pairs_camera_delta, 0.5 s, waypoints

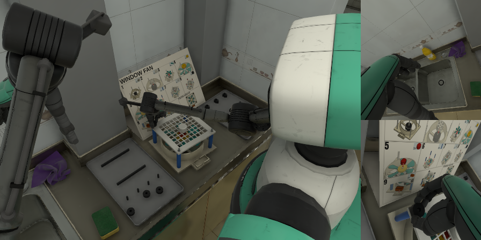R -115 11 1167, -4 73 68, 17 -67 72, 21, tips 14 28 124, 23 63 125, 7 63 125, -10 43 56, -22 42 51. L -230 9 473, 0 73 69, 87 34 -35, 96, tips 15 12 123, 21 -106 124, 4 -106 125, -13 -107 122, -28 -104 102. Base. Camera 1719, 1 -73 -69

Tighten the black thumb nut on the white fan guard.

R: position x=+0 y=+0 z=+1 rotation rx=-1.0 ry=+21.2 rz=+18.6 grip=+3 thumb thumb_x=+0 thumb_y=-2 thumb_z=+0 index index_x=+0 index_y=+1 index_z=+0 middle middle_x=+0 middle_y=+2 middle_z=+0 ring ring_x=+0 ring_y=+0 ring_z=+0 little little_x=+0 little_y=+0 little_z=+0 | L: position x=+0 y=+0 z=+1 | base forward=+0 left=+0 turn_left=+0.0
